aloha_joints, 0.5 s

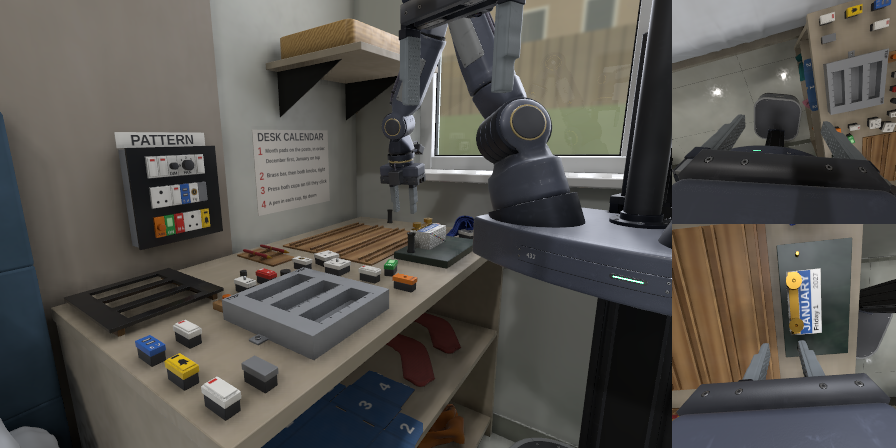R joints 28 8 -53 128 -16 27 96, 76 -492 913, -16 -5 -99, -32 95 0, 40. L joints -42 36 -5 73 -13 84 41, 444 -34 1147, 0 0 -100, 0 -100 0, 110. Torso joints 552. Base. Camera 777 249 1093, -53 -82 -21, -84 54 -3
[-0.737, 0.634, -0.088, 1.271, -0.223, 1.462, 0.709, 1.00, 0.491, 0.134, -0.933, 2.238, -0.271, 0.468, 1.668, 0.37, 0.552, 0.000, 0.000, 0.000]

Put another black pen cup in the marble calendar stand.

[-0.737, 0.633, -0.089, 1.272, -0.224, 1.462, 0.709, 1.00, 0.939, 0.345, -0.779, 1.876, 0.061, 0.577, 1.185, 0.37, 0.552, 0.000, 0.000, 0.000]
